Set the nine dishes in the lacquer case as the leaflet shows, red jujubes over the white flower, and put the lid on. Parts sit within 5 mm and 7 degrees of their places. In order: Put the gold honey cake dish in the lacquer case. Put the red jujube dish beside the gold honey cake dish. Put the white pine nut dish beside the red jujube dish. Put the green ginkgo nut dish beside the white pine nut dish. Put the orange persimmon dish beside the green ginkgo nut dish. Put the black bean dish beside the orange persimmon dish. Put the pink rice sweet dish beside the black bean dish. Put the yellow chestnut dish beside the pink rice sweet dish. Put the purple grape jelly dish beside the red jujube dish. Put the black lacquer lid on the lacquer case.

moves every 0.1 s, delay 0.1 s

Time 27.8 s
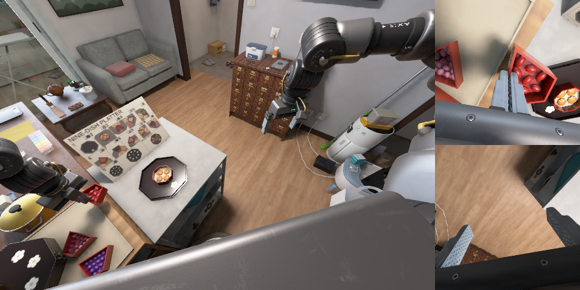C552 R558605350500600500403500476110e611520326 L376645294499600500529500596002e345550249 E486552

L560515524500466500500
L559517524501467500500
L559520523501467500500
L558521524501466500500
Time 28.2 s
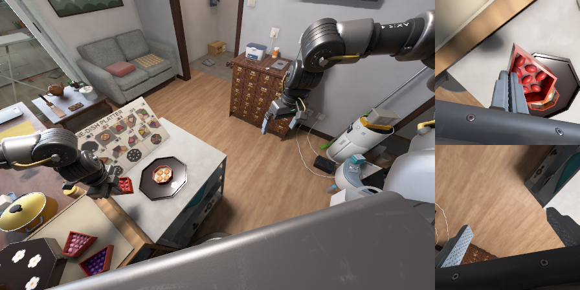C552 R558606350500600500403500476110e611520326 L400651304499600500483500599002e356555273 E486552

L557523523500466500500
L557524523500467499500e548524541
L556525523501468499500e548524535
L555525522501473500500e549525530
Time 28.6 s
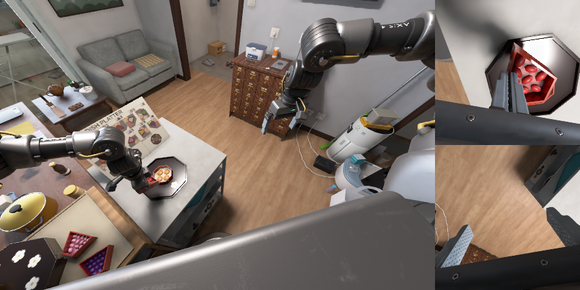C552 R558606350500600500403500476110e611520326 L423661313500600499440500580002e374565291 E486552

L551525521501479500500e549525525
L540522516501488500500
L528518511
L514510505500499500500
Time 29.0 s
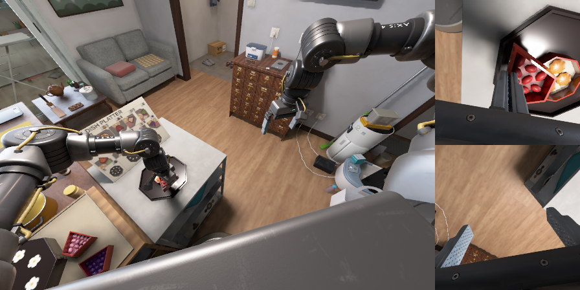C552 R558606350500600500403500476110e611520326 L443671322500600500419500559002e393574302 E486552

hold
hold
hold
hold
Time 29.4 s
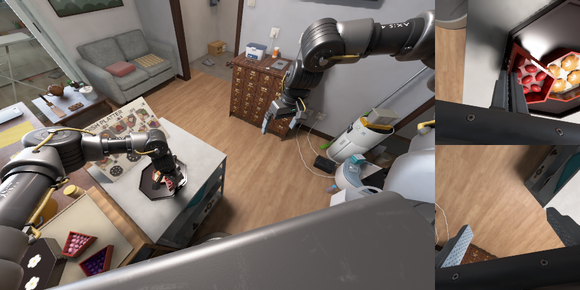C552 R558606350500600500403500476110e611520326 L447673323500600500418500558002e397577303 E486552

L500505500
L500511499
L499514498
L499512500501499500500
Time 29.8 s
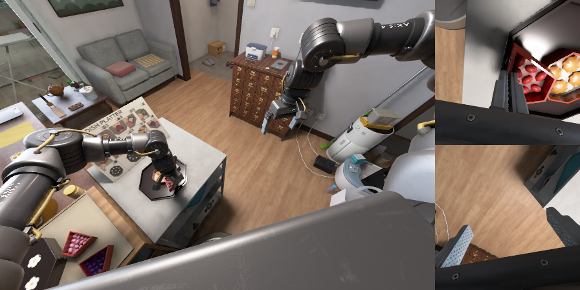C552 R558606350500600500403500476110e611520326 L447675323500600500419500558002e397578303 E486552

L498511501
L498510501
L498507501
L498505502
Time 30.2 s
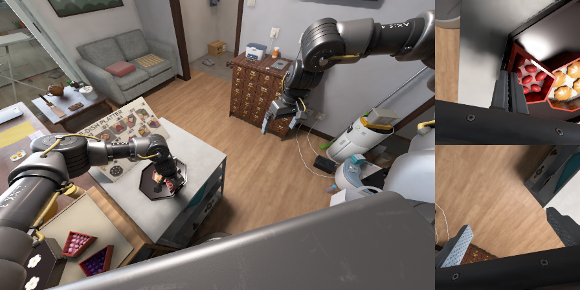C552 R558606350500600500403500476110e611520326 L446680323500600500418500557002e398581302 E486552

L498506501
L499507500
L500507500
L500507500
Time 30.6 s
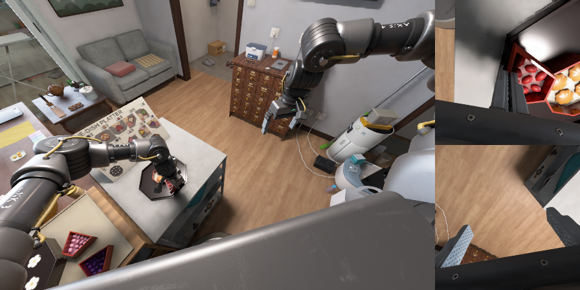C552 R558606350500600500403500476110e611520326 L445683324500600500418500557002e398583302 E486552

L500507500
L500506500
L500503500
hold
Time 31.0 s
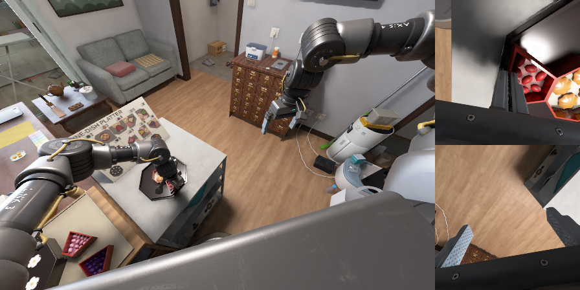C552 R558606350500600500403500476110e611520326 L446686324500600500418500557002e399585301 E486552

hold
L500502500500500500515
hold
hold
hold
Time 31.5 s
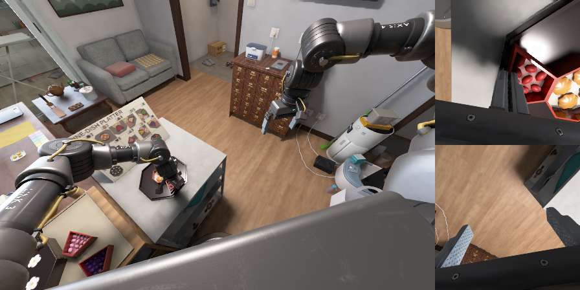C552 R558606350500600500403500476110e611520326 L446686324500600500418500557009e399585301 E486552

L500497500
L500487500
L498476498
L489472491e482479499
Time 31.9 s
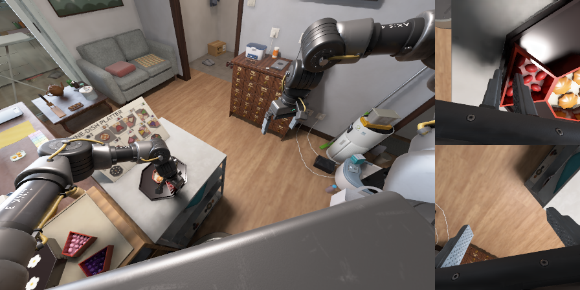C552 R558606350500600500403500476110e611520326 L446684324500600500418500557017e398584301 E486552

L477473482499501500500e471478493
L463475472499504500500e459479484
L455475465500507500500e450479475
L449475460500511500500
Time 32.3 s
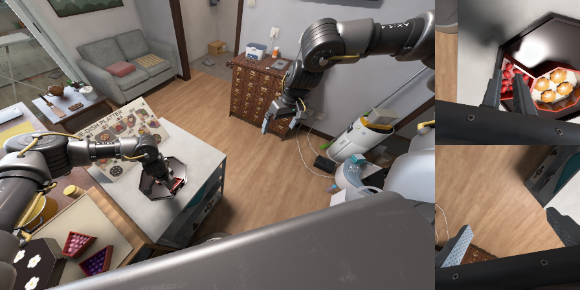C552 R558606350500600500403500476110e611520326 L437673317500600500419500559017e387576298 E486552

L449475459499515500500
L449476459499517500500
L449477459499518500500
L448477459499518500500e454475446
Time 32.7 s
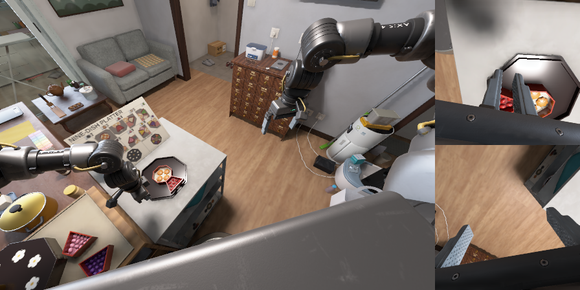C552 R558606350500600500403500476110e611520326 L417663301500600501432499573017e366567283 E486552

L449477459499518500500e458477440
L449478459500518500500e461480431
L448479459500518500500
L447482458499518500500
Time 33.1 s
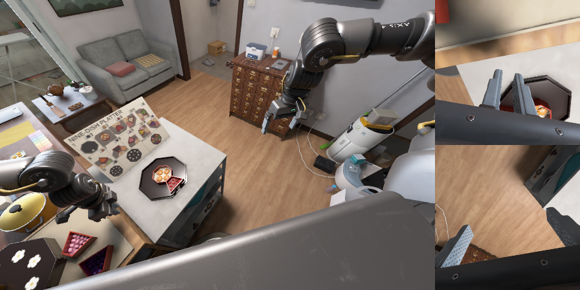C552 R558606350500600500403500476110e611520326 L397654284500600501453500588017e348558258 E486552

L446486457499518500500
L446490457500518501500
L446492458500518501500
L446495457500519500500
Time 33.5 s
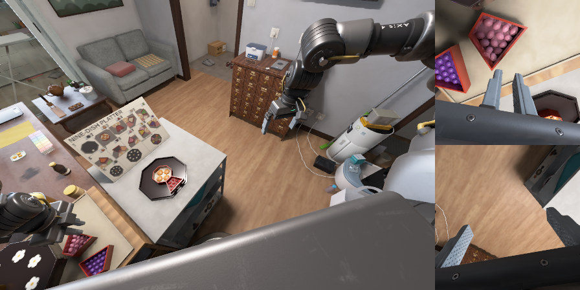C552 R558606350500600500403500476110e611520326 L375648267500600500476500597017e340555224 E486552

L446497457499519500500
L445499457500519501500e514503437
L445500457500518501500e515504446
L445501457500518500500e515500454
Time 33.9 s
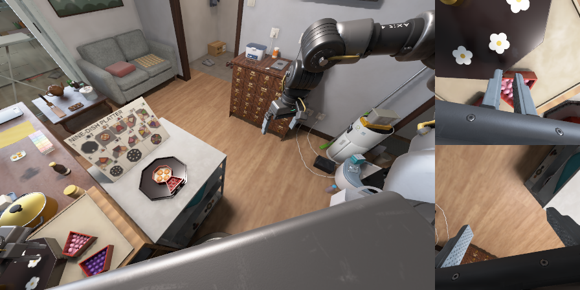C552 R558606350500600500403500476110e611520326 L353646250500600500501500600017e343555195 E486552

L446501457500518500500
L445501457500519501500
L445501457500519501500
L446502458500519501500
